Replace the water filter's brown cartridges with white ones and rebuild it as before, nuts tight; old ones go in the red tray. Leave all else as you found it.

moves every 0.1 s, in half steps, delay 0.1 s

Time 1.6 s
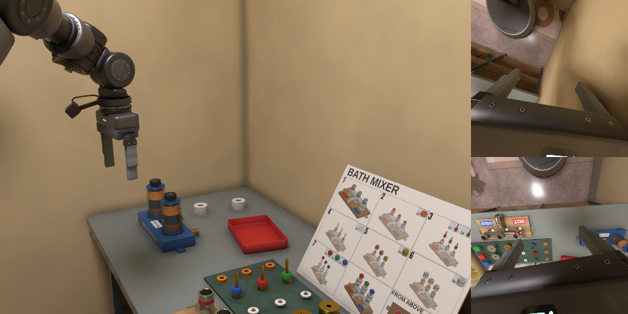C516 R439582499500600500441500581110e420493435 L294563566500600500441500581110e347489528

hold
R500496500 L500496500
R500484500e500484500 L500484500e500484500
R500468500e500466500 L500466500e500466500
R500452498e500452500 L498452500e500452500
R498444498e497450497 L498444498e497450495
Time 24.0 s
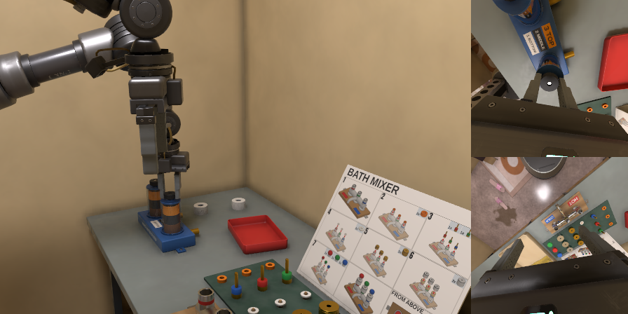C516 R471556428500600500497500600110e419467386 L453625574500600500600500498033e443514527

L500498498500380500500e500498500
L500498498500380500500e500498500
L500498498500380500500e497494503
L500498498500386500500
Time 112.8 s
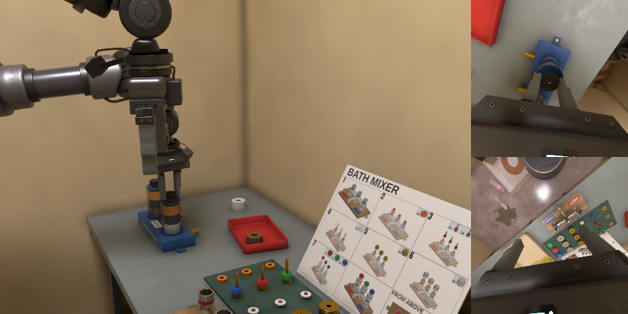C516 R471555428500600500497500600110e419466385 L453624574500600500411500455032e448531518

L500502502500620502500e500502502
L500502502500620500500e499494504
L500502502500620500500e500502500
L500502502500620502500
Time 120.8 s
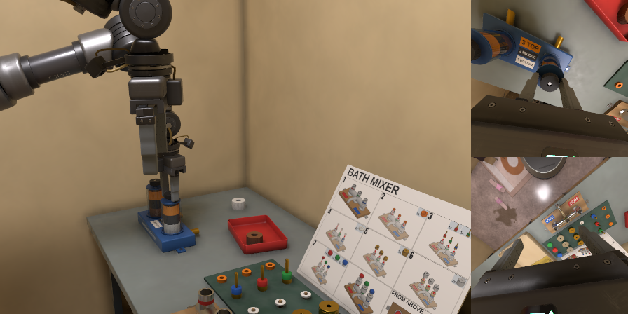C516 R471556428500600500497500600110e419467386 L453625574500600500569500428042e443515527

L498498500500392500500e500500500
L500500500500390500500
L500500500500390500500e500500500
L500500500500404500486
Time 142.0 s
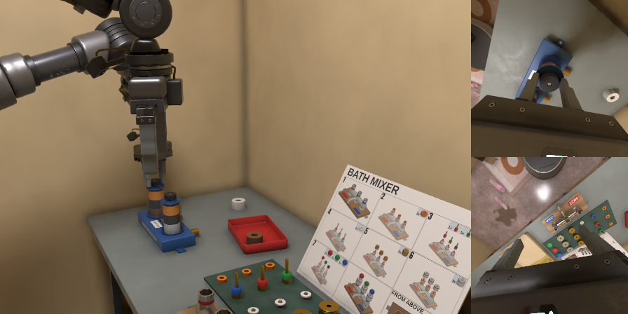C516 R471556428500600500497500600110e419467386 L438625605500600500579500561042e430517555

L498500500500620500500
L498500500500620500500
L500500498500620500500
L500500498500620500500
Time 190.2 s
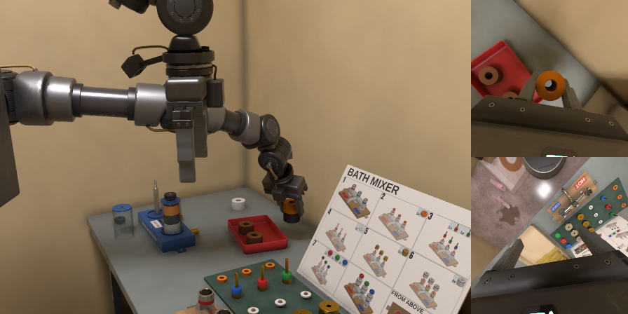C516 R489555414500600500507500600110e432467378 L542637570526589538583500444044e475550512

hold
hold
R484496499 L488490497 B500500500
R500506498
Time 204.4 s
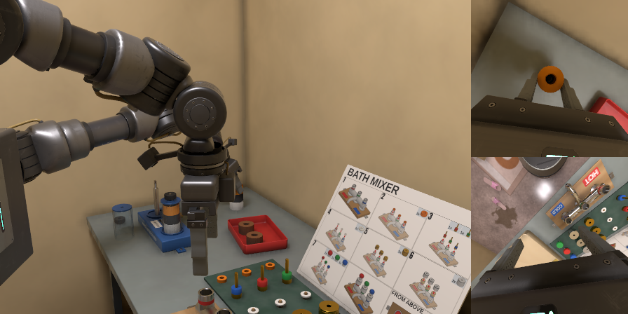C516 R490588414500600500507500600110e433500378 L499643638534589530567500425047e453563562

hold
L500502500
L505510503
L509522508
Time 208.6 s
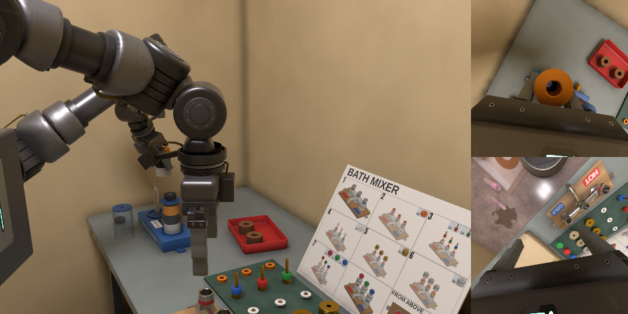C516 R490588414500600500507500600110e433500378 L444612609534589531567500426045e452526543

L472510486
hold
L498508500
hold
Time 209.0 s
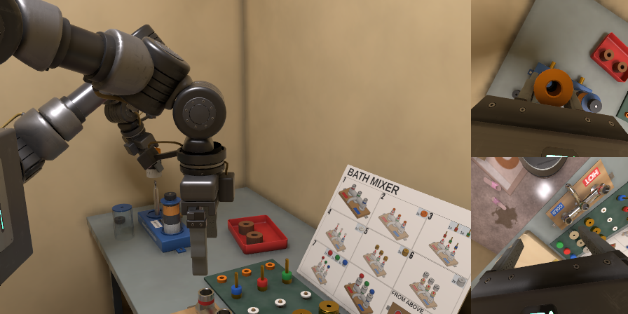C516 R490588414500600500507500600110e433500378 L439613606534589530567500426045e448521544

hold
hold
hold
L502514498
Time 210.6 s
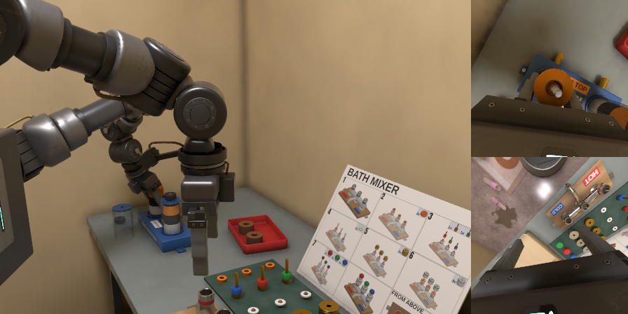C516 R490588415500600500507500600110e433500378 L439644606534589530567500426045e452542555

hold
hold
hold
L500498500500502500515
hold
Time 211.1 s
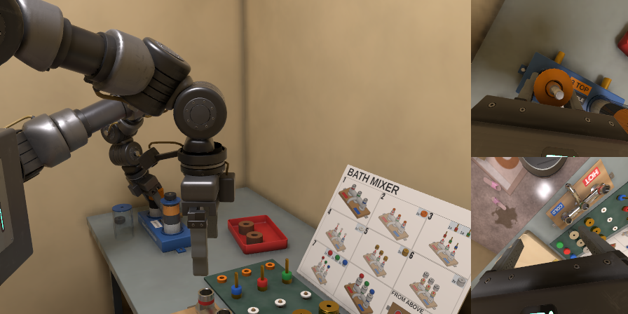C516 R490588414500600500507500600110e433500378 L439645606534589530567500426045e452544556

hold
L498500500
L498498500
L500484500
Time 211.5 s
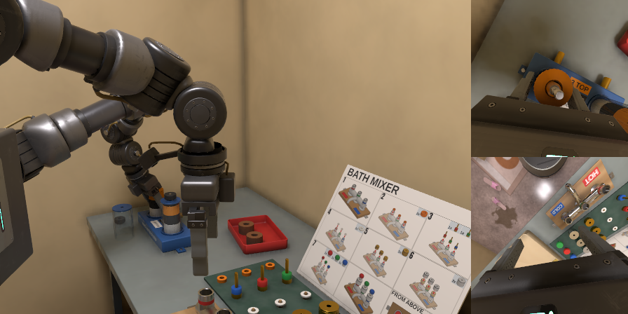C516 R490588414500600500507500600110e433500378 L439645606534589530566500425060e452543556

L500464500e494468489
L500434498
L498414498500500500518
L495418493
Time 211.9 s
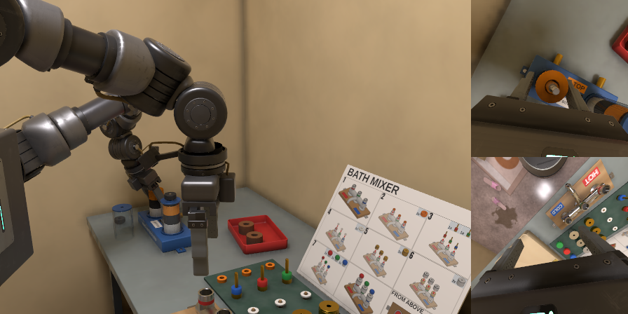C516 R490588415500600500507500600110e433500378 L439638607534589530566500425060e451538554

L488440489500498502500
L483466484493494505500
L476486478487490512500
L462502467480484516500
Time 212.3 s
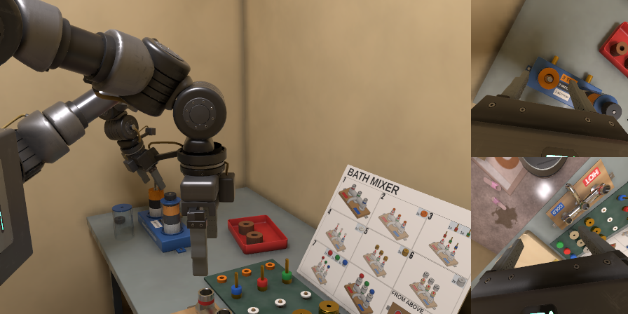C516 R490588414500600500507500600110e433500378 L437625604532590529568500426078e450529548

L449510454475480521500
L442514445473480523500
L440514444473480523500
L442512447475480521500
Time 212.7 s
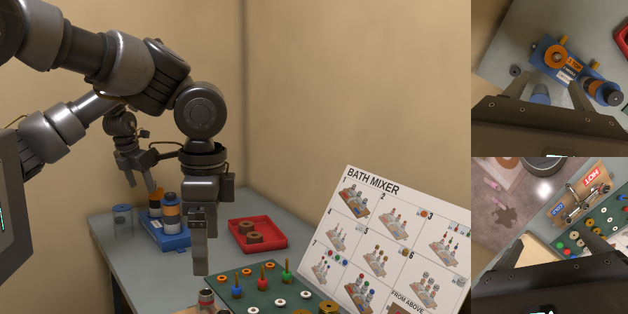C516 R490588414500600500507500600110e433500378 L428626596517597518576498435078e452529545

L445510449477480520500
L459508461482486517500
L471506473487490512500
L486502487492496507500
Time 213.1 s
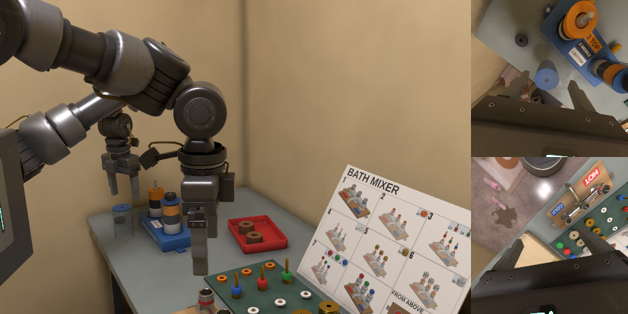C516 R490588414500600500507500600110e433500378 L417628586503600503584500446078e454531545

L495500495
hold
hold
L500514498
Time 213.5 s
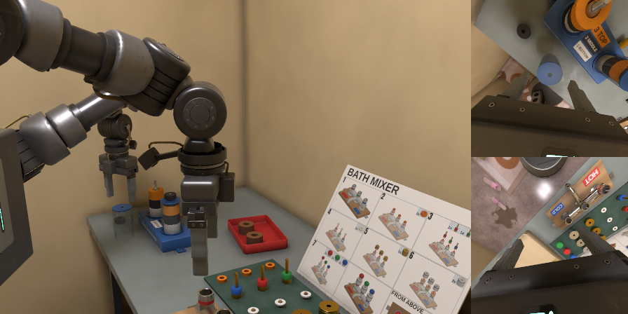C516 R490588414500600500507500600110e433500378 L416629584500600500585500448078e454532545

L500534498
L498558498e503534525
L498572500
L500564500
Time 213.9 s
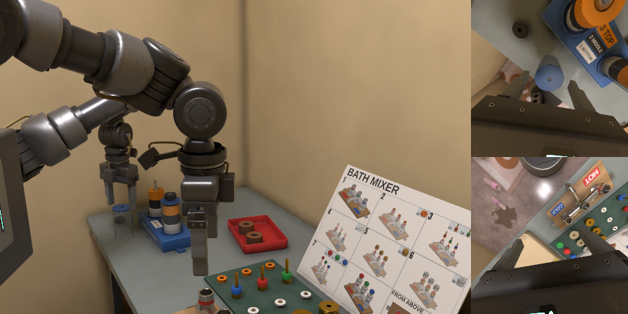C516 R490588414500600500507500600110e433500378 L416637584500600500585500448078e455536547

L500546500
L500522500
L498508498
hold
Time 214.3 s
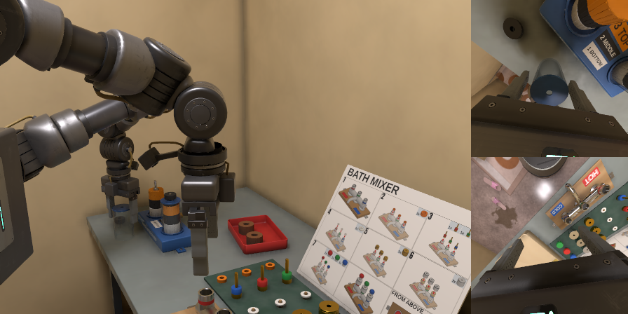C516 R490588414500600500507500600110e434500378 L416645584500600500585500448078e456543551

hold
hold
L500498500500500500475
L500498500
hold
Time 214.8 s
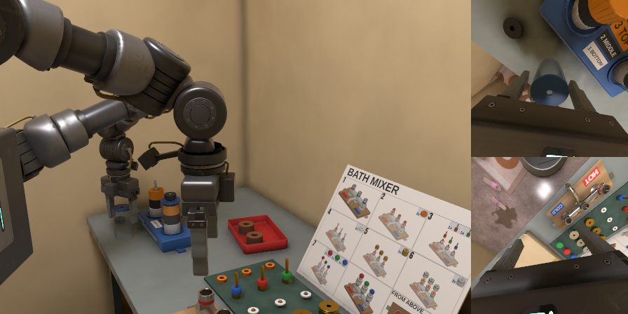C516 R490588414500600500507500600110e434500378 L416645584500600500585500448075e456543551

L500500500
hold
hold
L500492500500496500495
L500476500500492500500
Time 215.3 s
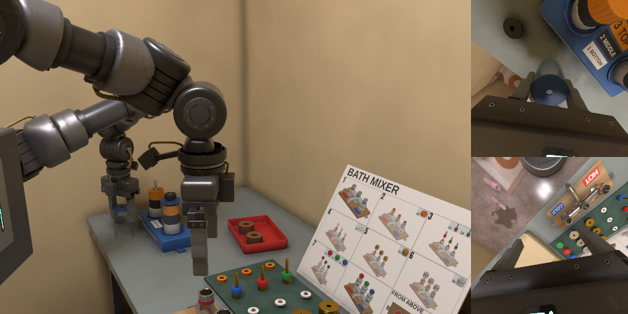C516 R490588414500600500507500600110e434500378 L416645584500600500585500448057e456543551

L502450502500484500500
L507420506500474500500
L512410511500470500500
L517418514500474500500
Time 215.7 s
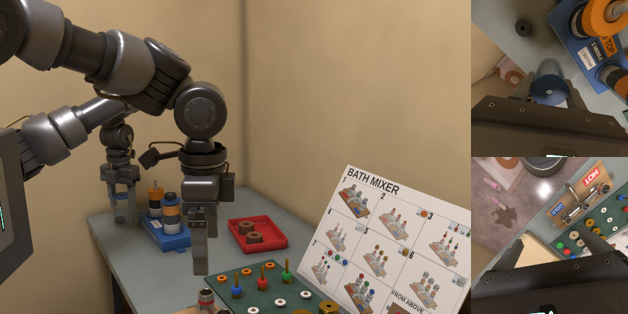C516 R490588415500600500507500600110e434500378 L417633585500600500592500460057e455536548

L519434518500478500500
L522446521500476500500
L529448527500472500500
L539438537500466500500
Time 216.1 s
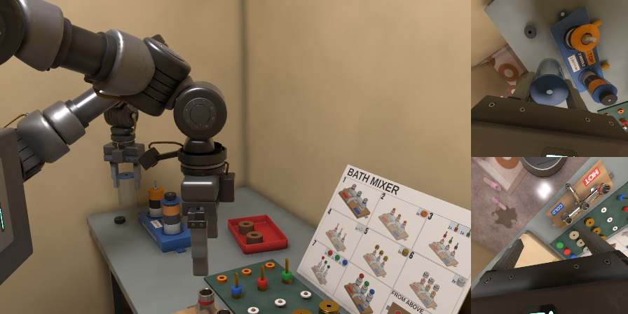C516 R490588414500600500507500600110e434500378 L421620589500600500597500476057e453526542

L549428547500462500500
L556424553500460498500
L553434550500464498500
L543450540500468498500
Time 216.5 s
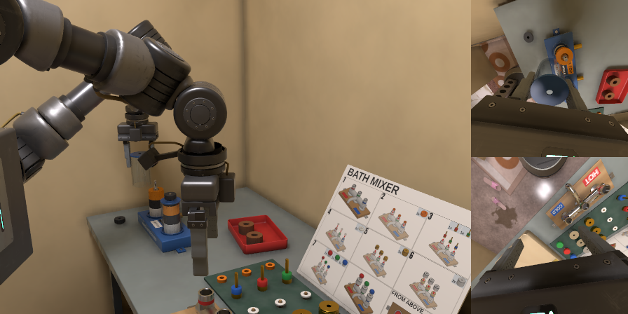C516 R490588414500600500507500600110e434500378 L431606598500600500600500502057e448518540

L531470527500476500500
L522488519500484500500
L517504516
L510522510
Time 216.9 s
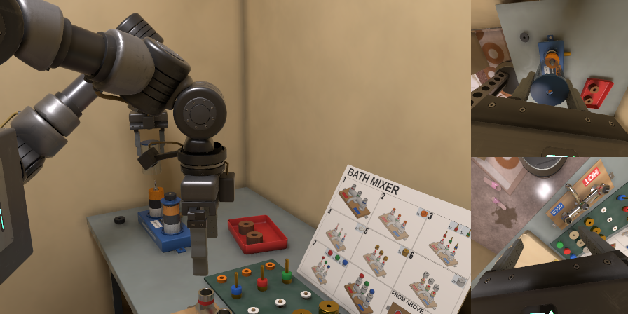C516 R490588414500600500507500600110e434500378 L437601604500600500598500517057e444515542

L505524505
L502516502
L500504500
hold
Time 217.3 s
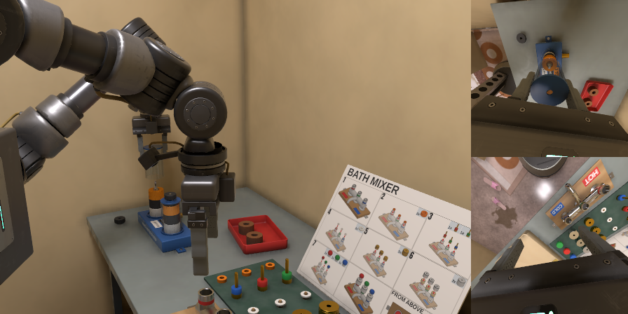C516 R490588415500600500507500600110e434500378 L438605605500600500598500517057e444517544

hold
hold
L500512500500498500500
L500528498
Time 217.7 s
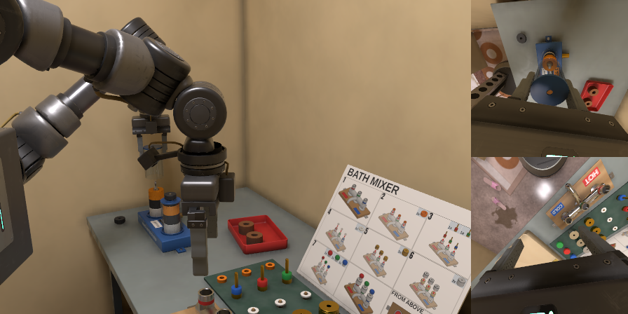C516 R490588414500600500507500600110e434500378 L438605605500600500598500517057e444517544

L500550498
L500564500
L500574500
L498574500e515540517
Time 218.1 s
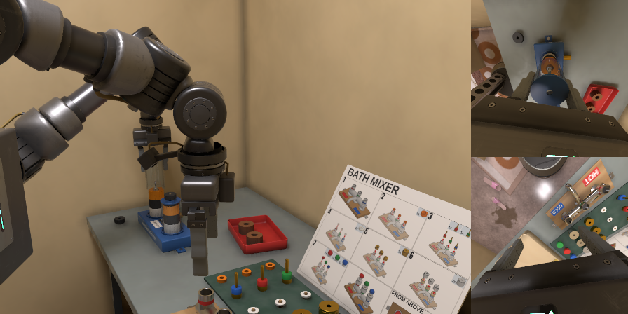C516 R490588414500600500507500600110e434500378 L438616605500600500598500518057e447522546

L498570498
L498562498
L500552500
L500542500
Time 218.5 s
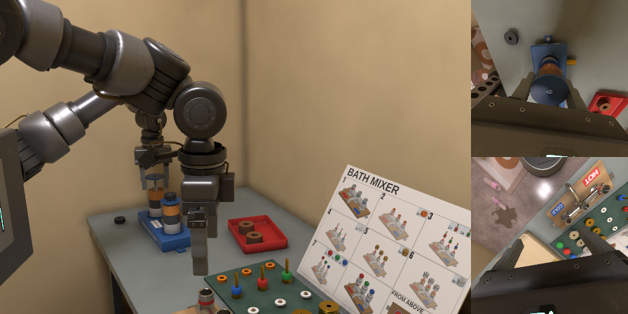C516 R490588414500600500507500600110e433500378 L438630605500600500598500518057e450531550

L500532500
L498524498
L498514500
L500504500
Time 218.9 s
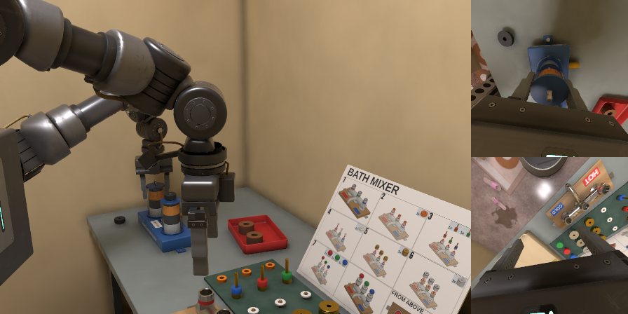C516 R490588414500600500507500600110e433500378 L437636605500600500598500518057e452536552

hold
hold
L500500500500500500513
hold
hold
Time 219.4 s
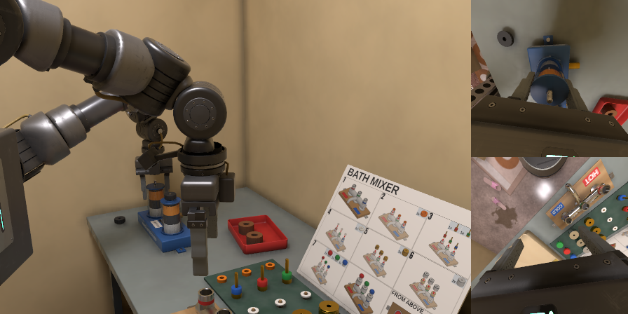C516 R490588414500600500507500600110e433500378 L438636605500600500598500518060e452536552

hold
L500498500
L500484500500496500500
L500466500500490500500
L498436498500480500500
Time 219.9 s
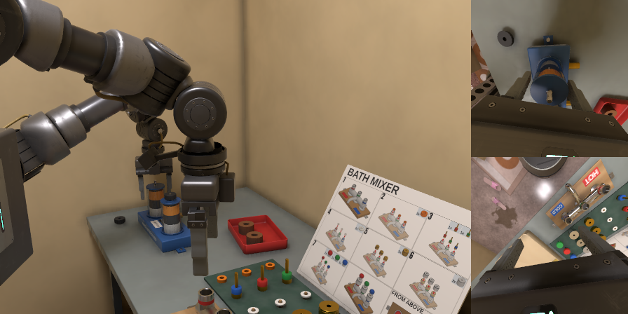C516 R490588414500600500507500600110e433500378 L438635605500600500598500519070e451535552

L492416498500472500500
L484420501500470500500
L475440503500470500486
L470470506500472500500
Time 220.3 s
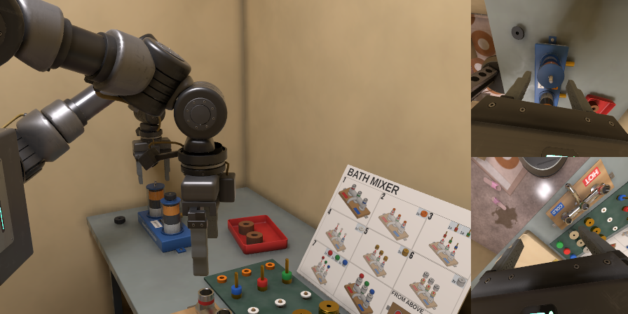C516 R490588414500600500507500600110e433500378 L436621605500600500594500535070e448525549

L468494507500474500500
L453518508500470500500
L439538509500466500500
L424558512500464500500
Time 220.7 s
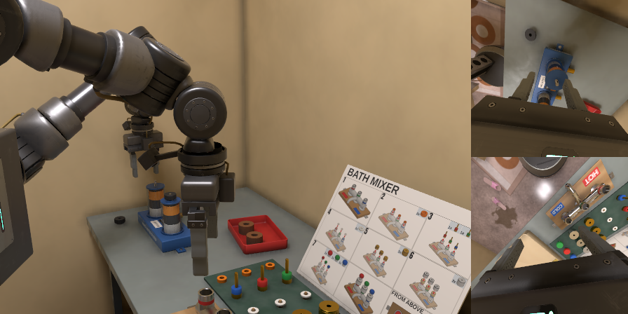C516 R490588414500600500507500600110e433500378 L429618606500600500585500553056e444522550

L417570513500466500500
L424572512500468500500
L434562510500474500500
L456544507500480500500
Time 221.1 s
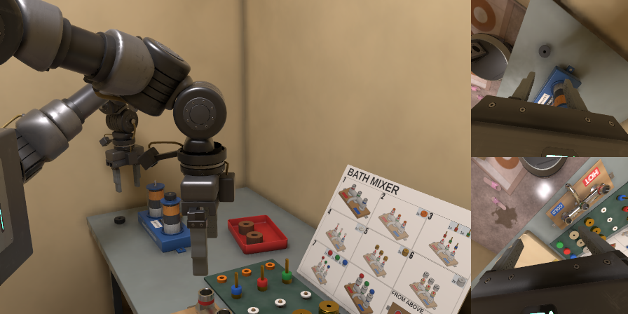C516 R490588414500600500507500600110e433500378 L414631609500600500569500572056e439529561

L473530502500486500500
L485528501
L490530500
L494522501
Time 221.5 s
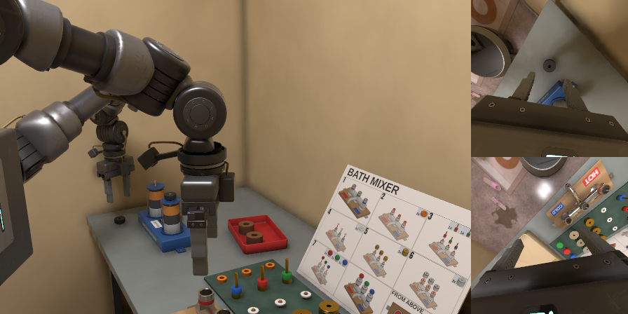C516 R490588414500600500507500600110e433500378 L407639610501600500561500579056e436534567

hold
hold
hold
hold
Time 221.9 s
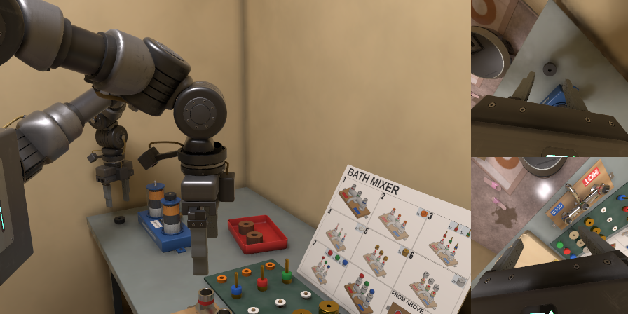C516 R490588415500600500507500600110e433500378 L406642610501600500561500579056e435536569

hold
L502514500
L502532500
L500556500
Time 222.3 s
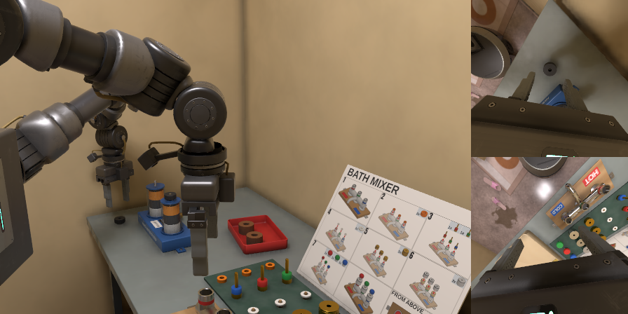C516 R490588414500600500507500600110e433500378 L406643610501600500562500579056e435536569

L500570502
L500564500
L500548500
L500524500
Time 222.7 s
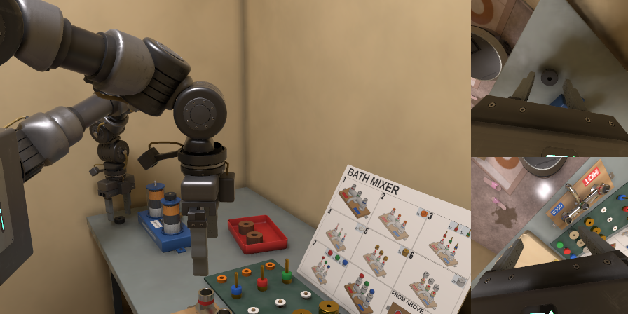C516 R490588414500600500507500600110e433500378 L406655610500600499561500579056e435544573

hold
hold
hold
hold
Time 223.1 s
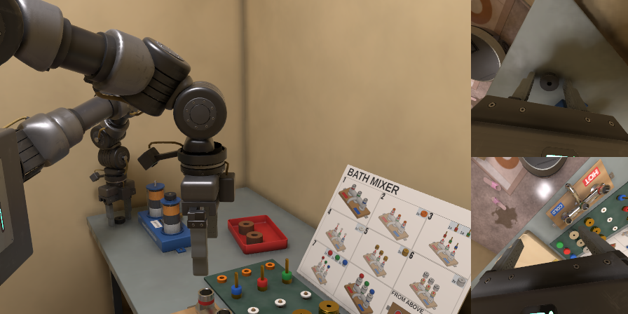C516 R490588414500600500507500600110e433500378 L406658610500600500561500579056e434546574

L500500500500500500471
hold
hold
hold
hold
